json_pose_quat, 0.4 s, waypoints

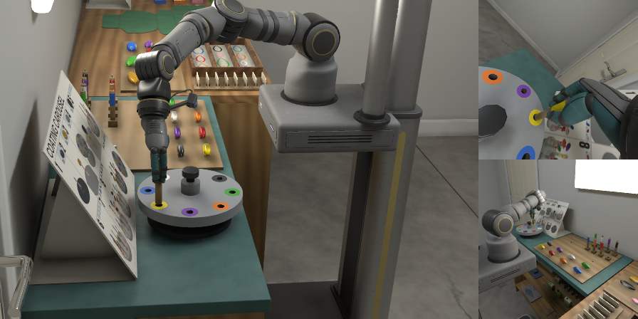R 470 455 131, 0 1 -100, 8 100 1, 7, tips 13 28 104, 20 46 106, 6 48 106. Base. Camera 529 1759 785, -15 -89 -43, -99 14 5
{"arm": {"position": [0.470, 0.455, 0.131], "rotation": [0.001, 0.041, 0.999, 0.006], "gripper": 0.007, "thumb": [0.013, 0.028, 0.104], "index": [0.020, 0.046, 0.106], "middle": [0.006, 0.048, 0.106]}, "base": [0.000, 0.000, 0.000]}

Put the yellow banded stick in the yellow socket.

{"arm": {"position": [0.470, 0.455, 0.124], "rotation": [0.000, 0.041, 0.999, 0.009], "gripper": 0.000, "thumb": [0.013, 0.033, 0.103], "index": [0.020, 0.044, 0.105], "middle": [0.006, 0.046, 0.105]}}
